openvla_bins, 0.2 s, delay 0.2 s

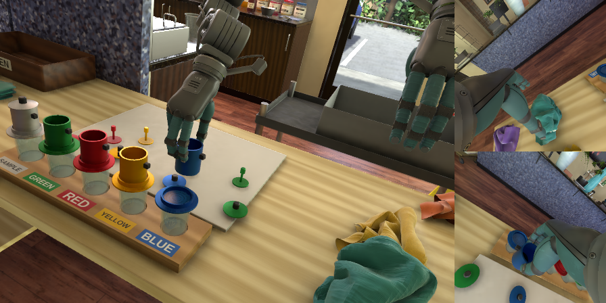R -71 -7 627, -16 85 50, -49 37 -79, 44, tips 15 16 124, 24 75 126, 7 75 125, -11 43 56. L 241 -41 452, -15 86 49, 44 -38 81, 96, tips 15 12 123, 21 -106 124, 4 -106 125, -13 -107 122. Camera 471, 15 -86 -49

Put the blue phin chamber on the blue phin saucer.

125 139 113 130 124 126 77 128 128 128 128 128 128 128 128 128 128 128 128 128 128 128 128 128 128 255 128 128 128 128 128 128 128 128 128 128 128 128
